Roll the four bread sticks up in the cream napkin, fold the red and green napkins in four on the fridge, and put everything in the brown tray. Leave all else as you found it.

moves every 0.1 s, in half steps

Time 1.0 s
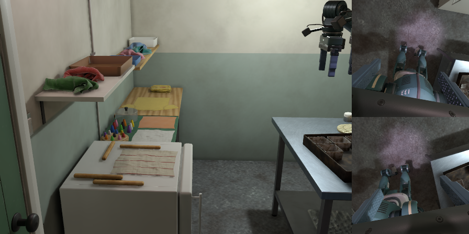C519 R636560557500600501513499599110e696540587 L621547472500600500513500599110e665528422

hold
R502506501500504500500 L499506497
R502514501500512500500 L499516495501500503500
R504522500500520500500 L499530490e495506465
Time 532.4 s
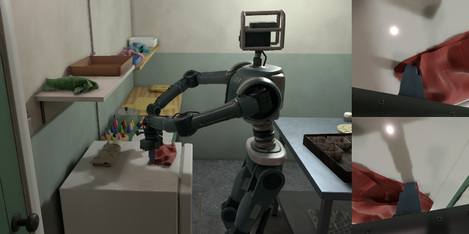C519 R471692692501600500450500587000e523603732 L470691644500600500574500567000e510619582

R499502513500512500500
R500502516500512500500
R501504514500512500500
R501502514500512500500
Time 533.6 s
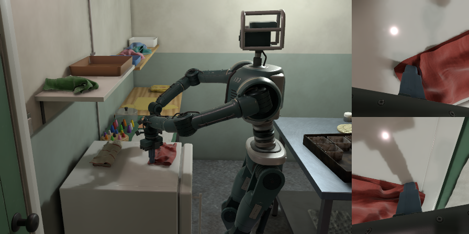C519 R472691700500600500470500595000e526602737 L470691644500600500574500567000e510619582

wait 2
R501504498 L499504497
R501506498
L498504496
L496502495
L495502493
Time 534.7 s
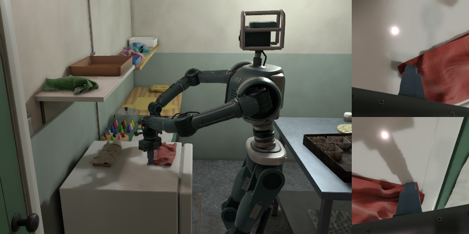C519 R472692700501600500470500596000e526602737 L469691642500600500574500567000e510619581

L492502486
L494502487
L495502493
L498502496
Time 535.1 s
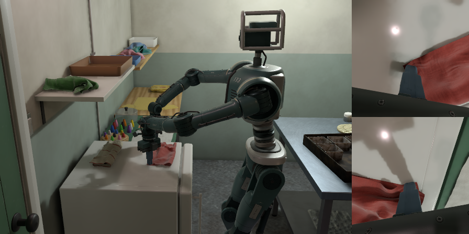C519 R472692700501600500470500596000e526602737 L468691639500600500574500567000e510618579

hold
hold
R500500500 L498496499
R500490500 L498488499
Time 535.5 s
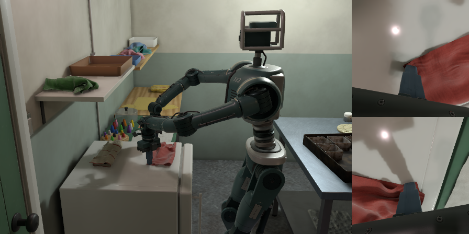C519 R472691700501600500470500596000e526602737 L468690639500600500574500567000e510617579

R500478500 L498478499
R501466498499500502510 L501470498500498500511
R503462499501504503506 L504468498500484500500
R506460501501508503504 L505468499500470500522
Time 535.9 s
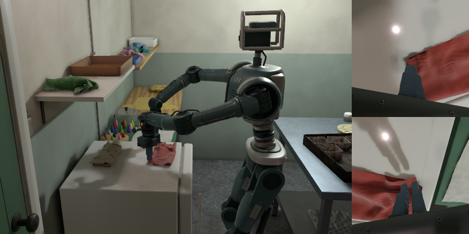C519 R473684700500600500472500596003e527598739 L468684638500600500569500573000e509615577

R515458502499510502500 L511470497500464500500
R521456503499510502504 L519470495500464500533
R530454504501510503500 L525468494500464500500
R536454505500510504503 L528468491500464500540
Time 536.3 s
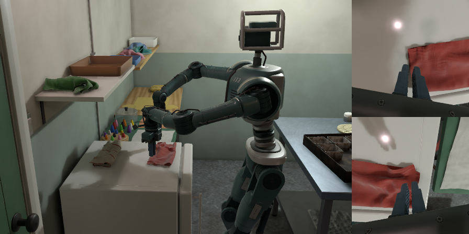C519 R478675700497600500480499598010e530593745 L472677637500600500547500588014e509613573

R542452504498512503500e529464533 L533470491500464500535e500484472
R544450505499510502500 L536470491500464500531
R539460504500508500500 L533476491501472498500
R528472503500506500500 L524484495501480498500
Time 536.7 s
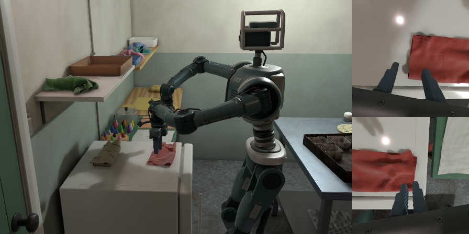C519 R487665701496600500487500599010e537587752 L479672635500600501525500597049e510610567

R513486501 L511492497
R504496500500500500504
L500500500498500499500
R499500502500500500497
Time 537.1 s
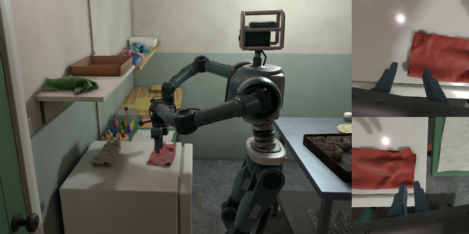C519 R488664701495600499487500599014e538586753 L480671635500600500522500597049e510610566

L500502500500500500500
hold
hold
hold
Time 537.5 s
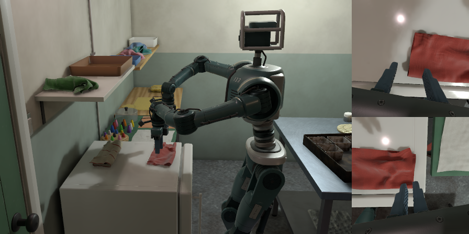C519 R488664701495600499487500599011e538586753 L480671635500600500522500597049e510610566

R498504476500502500500 L500498488501506503497
R494508450501504498505 L498496476503514506493
R491514425501506498500 L495494460504524509500
R489516412499508497503e447504436 L495492453506530510496
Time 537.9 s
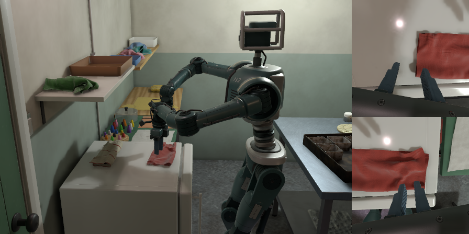C519 R486666689496600500491500600019e532587747 L480670629495600503535499594038e511610560

R488518410499510497500 L496492451506532510500
R489520412499508497500 L498492452506532510495
R491520416499508497500 L499494455505530512500
R492520423499508497504 L496496459505530512495
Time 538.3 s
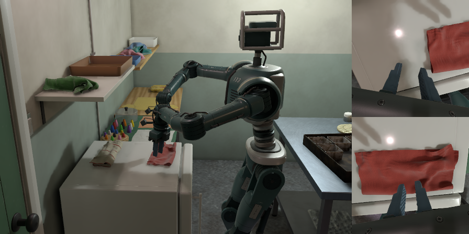C519 R484670671499600500497500600023e522589732 L479669619488599509556500583029e516608547

R491522428500508500500e472514437 L498500460507532509500
R492524430500508500500e475514436 L498500460508532507495e529492450
R491526432500508500500e478518438 L499500462509532508500
R492528435498508499500e483524439 L500498465509532508495
